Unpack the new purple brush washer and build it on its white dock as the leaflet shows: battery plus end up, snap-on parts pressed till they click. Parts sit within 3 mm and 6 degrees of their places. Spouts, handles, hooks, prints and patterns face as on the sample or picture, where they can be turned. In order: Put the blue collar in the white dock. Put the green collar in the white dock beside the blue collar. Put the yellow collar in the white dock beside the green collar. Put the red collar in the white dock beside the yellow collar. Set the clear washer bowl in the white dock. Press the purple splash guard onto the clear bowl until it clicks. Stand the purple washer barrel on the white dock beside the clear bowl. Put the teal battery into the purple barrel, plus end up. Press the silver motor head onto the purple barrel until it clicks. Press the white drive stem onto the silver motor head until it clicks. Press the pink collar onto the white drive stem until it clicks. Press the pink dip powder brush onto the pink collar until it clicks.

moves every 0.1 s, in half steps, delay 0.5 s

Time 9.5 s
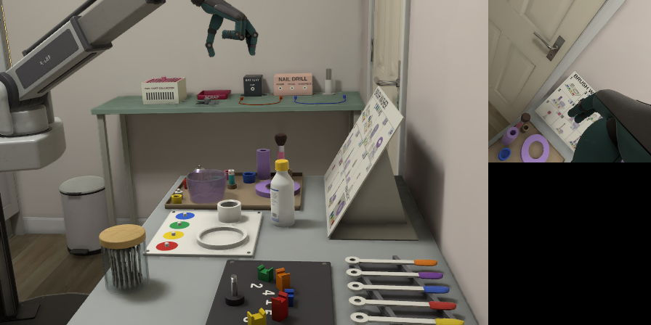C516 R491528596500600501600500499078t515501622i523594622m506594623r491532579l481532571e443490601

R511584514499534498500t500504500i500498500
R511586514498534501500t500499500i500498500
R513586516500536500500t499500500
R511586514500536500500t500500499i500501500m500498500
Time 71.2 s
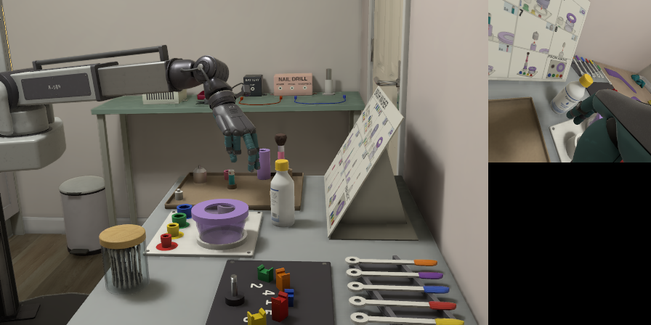C516 R498585565501600500550500413077t515501622i524593622m507594623r491531578l482532570e458538597

R526504607500508500500
R525502598502508499500
R518502576503506501500
R512500552501504502500
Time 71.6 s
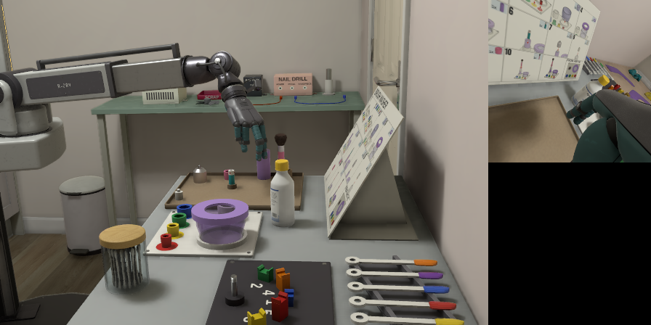C516 R503585589500600500544500410077t515501622i524593622m507594623r491531578l482532570e463538618

R506500524
hold
hold
hold
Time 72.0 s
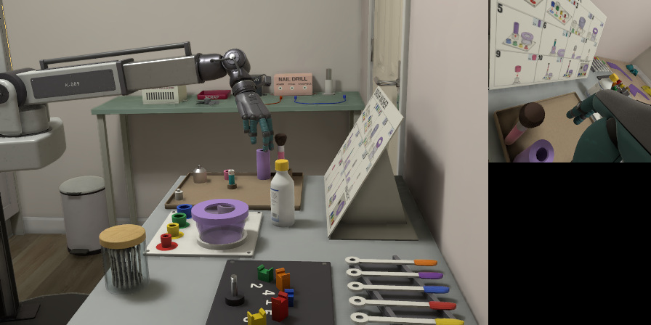C516 R508586609501600500539500408077t515501622i524593622m507594623r491531578l482532570e469539636

hold
hold
R501502497
hold
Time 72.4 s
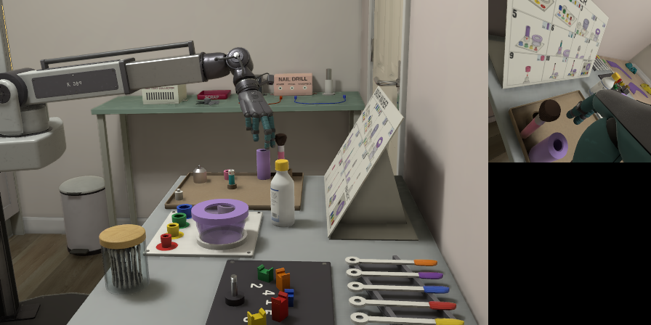C516 R508586613500600500538500408077t515501622i524593622m507594623r491531578l482532570e470539639

hold
hold
R500506500t500503500i500497501m500497500
R500512500t500506500i500493501m500494500
R502516499t500509500i500490501m500491500
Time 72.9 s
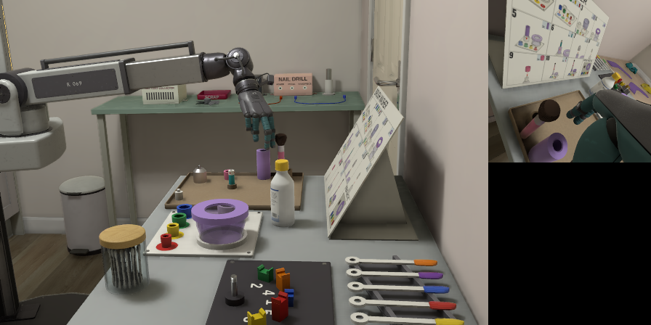C516 R508586612500600500538500408077t515501622i524593622m507594623r491531578l482532570e470539639

R503516501t500510499i500489500m500490499
R503516501t500508500i500496500m500495500
R500514500t500506500i500497500m500495500
R500516500t500497500m500498500
R500516500t500504499i499494500m500494499r500499497l501500498
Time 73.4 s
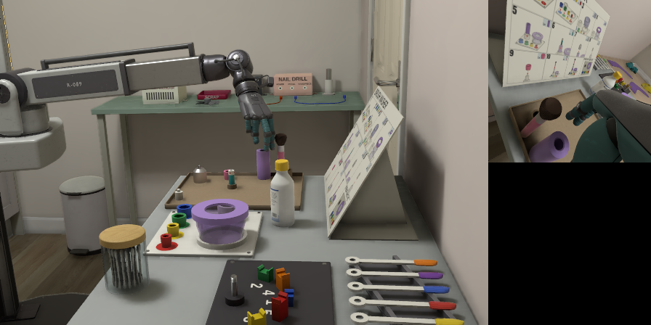C516 R508588612500600500538500408066t515507622i524587623m507588623r491531578l482532570e469541639

R502516499t500498500i500499500m500498500r500500499l501500500
R502514499t500502500r500500501
Rt500505500i500498500m500498500r500500501
R500502500t500502500i500501500m500501500
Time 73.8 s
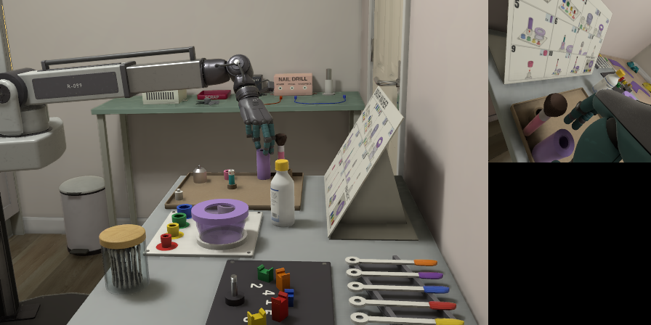C516 R508592612500600500538500408052t515514622i524580623m507581623r491531578l482532570e469543639

Rm500501500
hold
Rt499500500i500498500m500498500
Rt500504500i500494500m500494500
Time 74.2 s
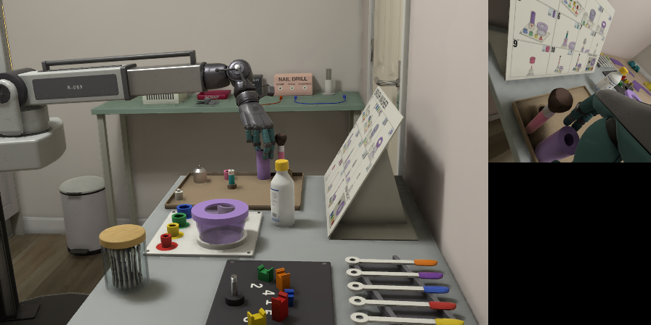C516 R509594612500600500538500408048t515515622i524578623m507579623r491531578l482532570e470546639

Rt500508500i500490500m500491500
Rt500510500i500489500m500490500
Rt500510500i500493500
Rt500499500i500498500m500495500
Rt501505498i499494499m500497499r500500499
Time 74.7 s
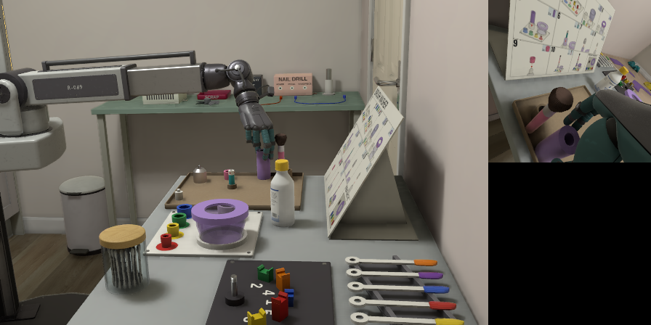C516 R508594612500600500538500408045t515517622i524577623m507577623r491531578l482532570e469546639

Rt501513496i499490498m499494498r500499496l501500497
Rt501515496i499492499m499496498l502499496
R501496502t501514496r500499496
R501490497i499492498m500496498r500499496l502499496
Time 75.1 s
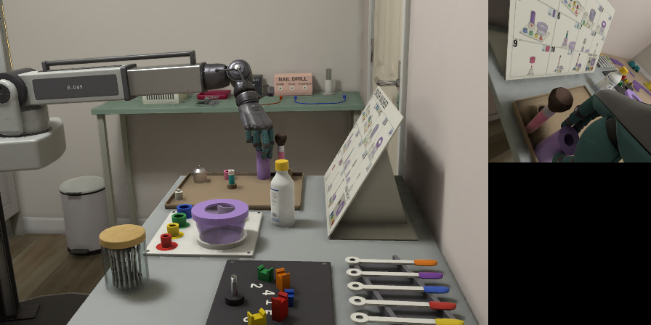C516 R508594612500600500538500408032t515523623i524570624m507569623r491531578l482532570e469546639

R496482479m500495498r500499496l501499496
R489474457i499491498r500499496l501499496
R482470428r500499496l501499496
R476474404t502515496i498490498m500494498r500499496
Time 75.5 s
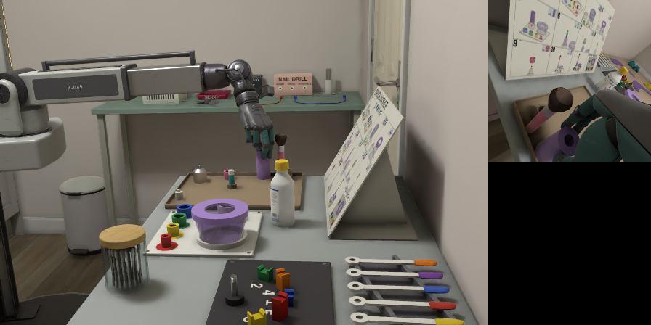C516 R508594612500600500538500408030t515523622i524569624m506568623r492530575l483531566e469545639

R471478393t502517495m500493498r500499496l500500498
R470480391t502518495i498489498r500499496
R470480391r500499496l500501499
R474480393t502517495r500500496l500501499
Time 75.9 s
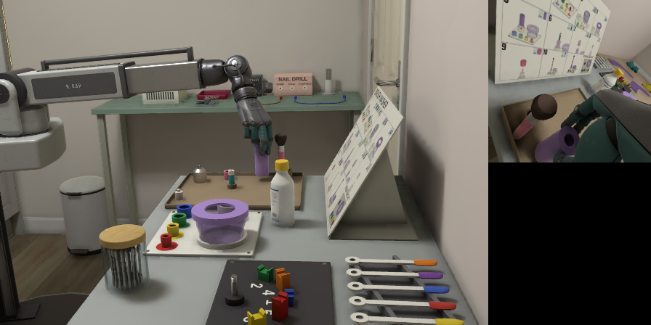C516 R506589603500600501538500408030t515524622i524568623m506568622r492529571l484530561e467541631

R474482393
R472482394
R471480393
R472482394r500501497l500501500
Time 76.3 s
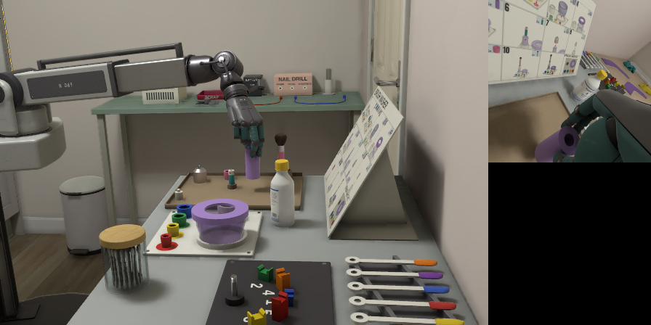C516 R500585580500600501539501408030t515524622i524568623m506568622r492528567l483530558e462537611

R473490396
R474498405
R483514433
R490524463
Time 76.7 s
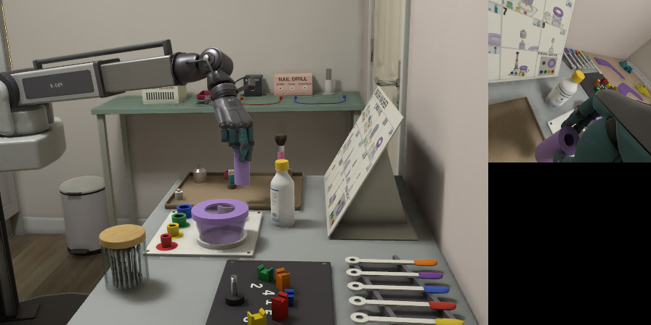C516 R494580557500600501539501408030t515524622i524568623m506568623r492528566l483531557e457534592

R498518489
R499506498
hold
hold
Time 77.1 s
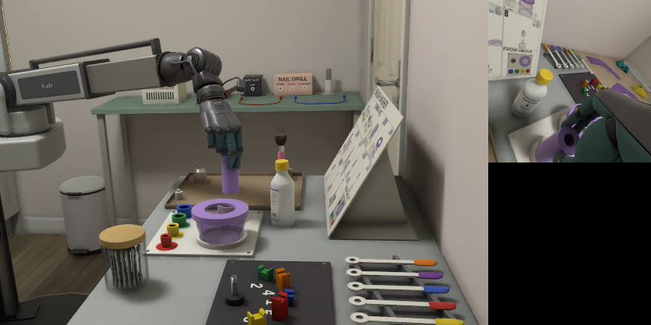C516 R489580537500600501539501408030t515524622i524568623m506568623r492529564l483531557e453534574

hold
hold
R502498503
hold
hold
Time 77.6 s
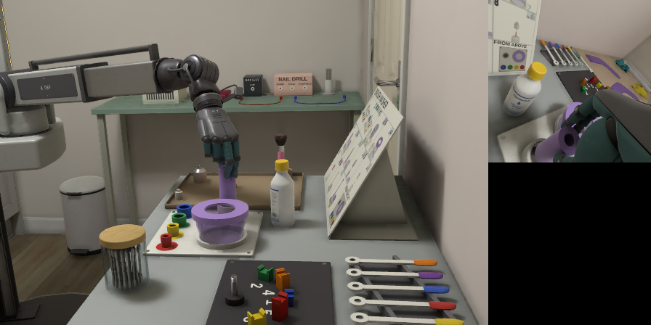C516 R488583536500600500538500408030t515524622i524568623m506568623r492529564l483531557e453536573

hold
R501504502
R501510502
R501512502
R503512501
R503518501501500497500
R501522502
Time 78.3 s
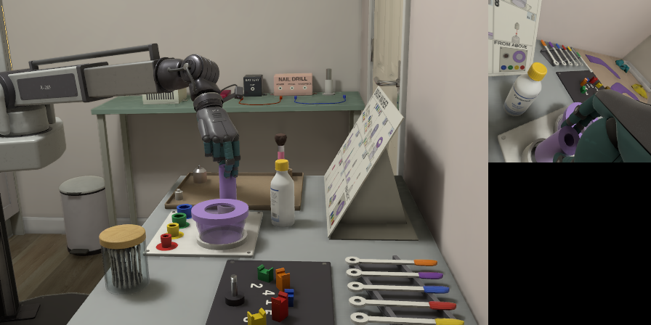C516 R488583536500600500538500408030t515524622i524568623m506568623r492529564l483531557e453536573

R499526503
R501526502
R501526502
R501524502
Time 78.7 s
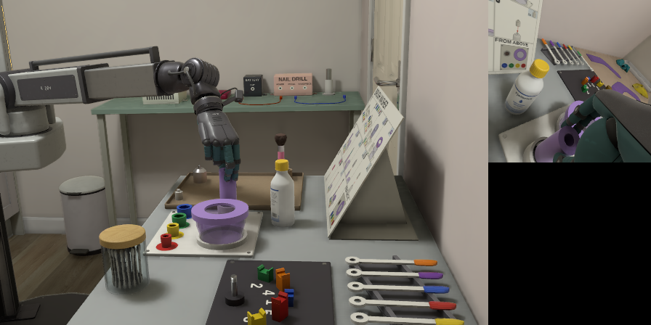C516 R488585536500600500538500408030t515524622i524568623m506568623r492529564l483531557e453539573

R501514502
hold
hold
R502500499t501513497i499491498m500495498
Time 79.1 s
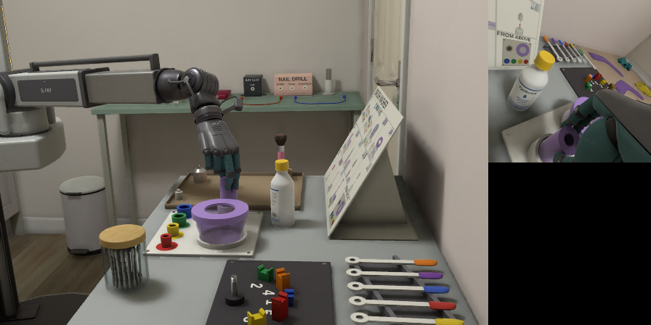C516 R488591536501600501538500408030t515524622i524568623m506568623r492529564l483531557e452544573

R502498499t500504499i500497499m500498499r500500499
R501496502t500499500i500501500m500501500r500500501
R501494502r499500500
R501490502i500501500m500501500r500500499
R501486502t500499500i500501500m500501500r500500499
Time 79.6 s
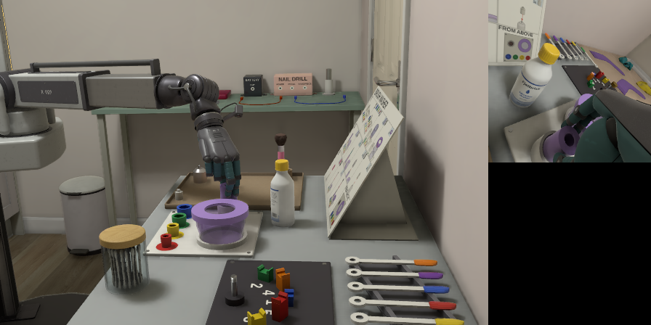C516 R488593536501600501538500408030t515524622i524568623m506568622r492529564l483531557e452545573

R501478502t500497500i500503500m500504500r501500500
R500472504t500493500i499508500m500507500r500500503l500500502
R501464523i500508500m500507500r500499506l500500508
R502460547t500497500r499501509l500499508
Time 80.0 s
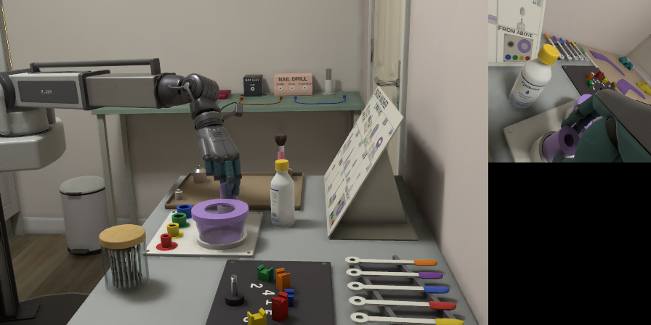C516 R488593536501600501538500408033t515522622i524570623m506569623r492529565l483531557e452544573

R501478578i500501500l500500506
R500504603t500501500m500501500
R500520610r499501503l500501502
R501524612r500501503l500501502
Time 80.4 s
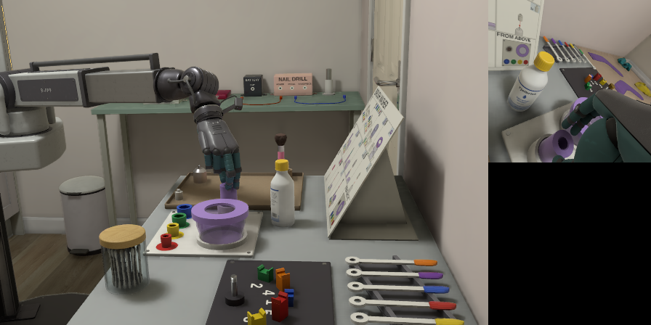C516 R488588537501600501538500408043t515518622i524575623m506575623r493529566l483531558e452539575

R499526613r500501503l500501502
R500526610501500502500r500501502l500501505
R500524610
R502522602501500502500
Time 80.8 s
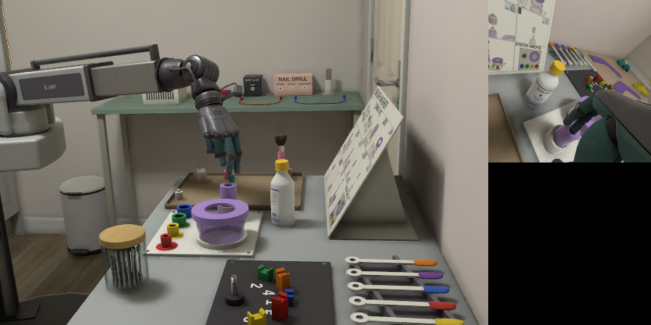C516 R488585554502600500538500408047t514516622i524578623m506578623r492530574l482531565e451538593

R500518577
R500514552
R502506525
hold
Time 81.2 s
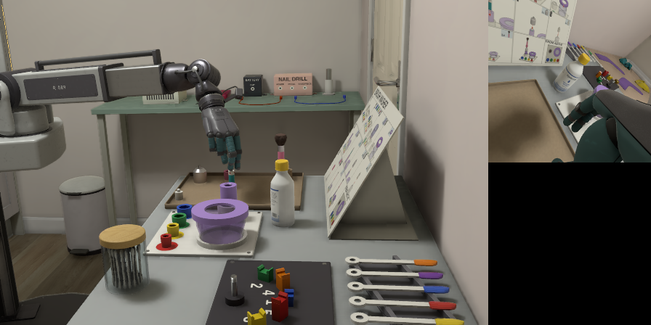C516 R487590578501600500538500408047t514516622i524578623m506578623r492531578l482532569e449543613

R502500499
hold
hold
hold
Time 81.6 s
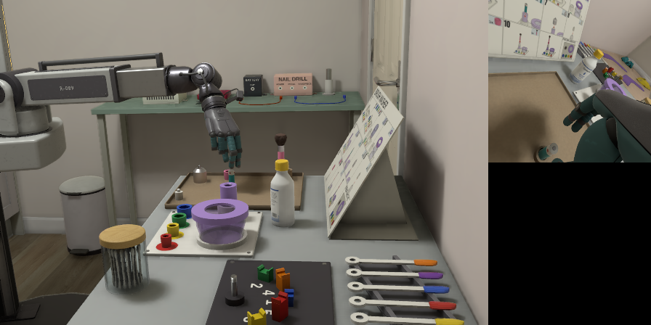C516 R487594593501600500538500408047t514516622i524578623m506578623r491532578l482532570e449545624

hold
R501500497
hold
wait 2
R501506502t501503500i500494500m500497500
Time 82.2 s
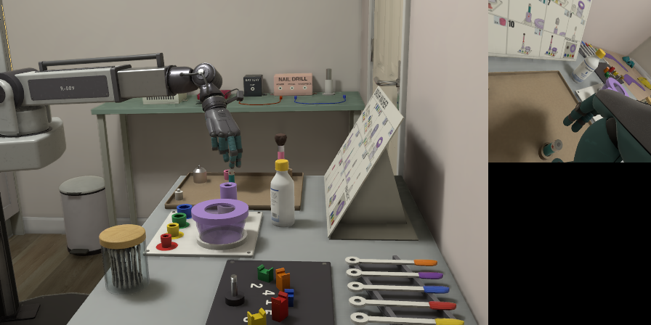C516 R487594593501600501538500408047t514516622i524578623m506578623r491532578l482532570e449545624

R501512502t501506500i500493500m500494500
R500516500t500509500i500492500m500491500
R500516500t500509500i500494500m500496500
R500518500t500503500m500496500
R503518501t500503500m500497500
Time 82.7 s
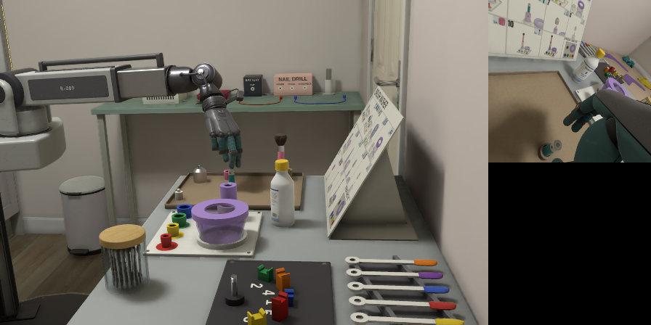C516 R487594593501600501538500408047t515517622i524578623m506578623r491532578l482532570e449546623

R503516501t500503499i500497499l501500500
R502512499t500501500i500500499m500499500l500500501
R500508500t500501500i500501500
hold
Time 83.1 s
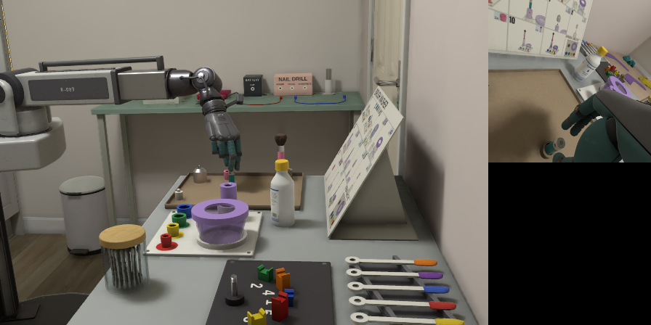C516 R487597593501600501538500408029t515526622i524569623m506571623r491532578l482532570e448549623

hold
hold
Rt500501500i500497500m500499500
Rt500504500i500494499m500496500
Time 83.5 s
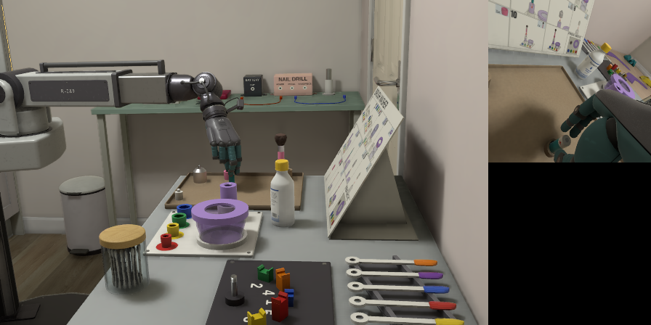C516 R487600593501600501538500408025t515527622i524567623m506568623r491532578l482532570e448551623

Rt500504500i500494499
Rt500504500i500495499m500496500
Rt500504500i500498500m500496500
Rt500504500m500496500
Rt500504500i500499500m500496500
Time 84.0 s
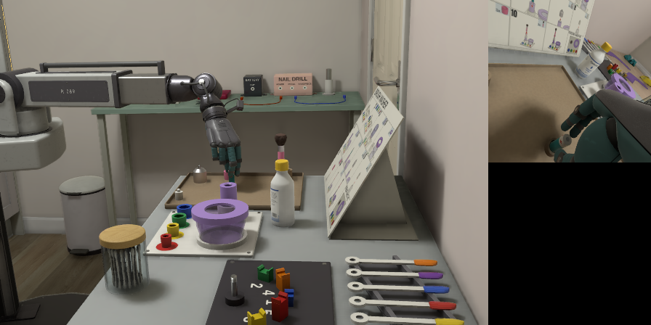C516 R487600593501600501538500408024t515528622i524567623m506567623r491532578l482532571e448551623

Rt500504500i500498500m500496500
Rt500499500m500495500
Rm500501500
Rt500505498i499501500m500498499l501500500
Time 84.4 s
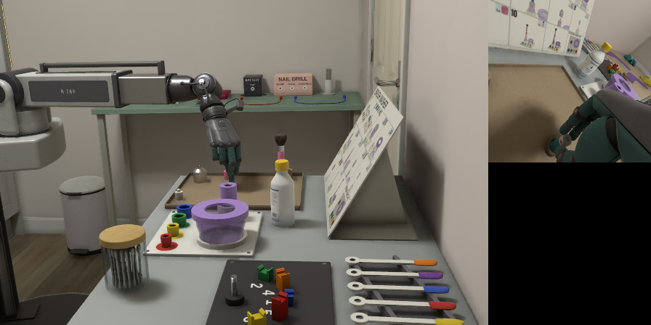C516 R487600593501600501538500408013t515533622i524561622m506562623r491532578l482532571e448551623

Rt501515495i499497499m500495497r500499496l501500497
Rt502519493i499493499m500490496l502499496
Ri499491498r500499496
Rt501515494m499490496r500499496l502499496
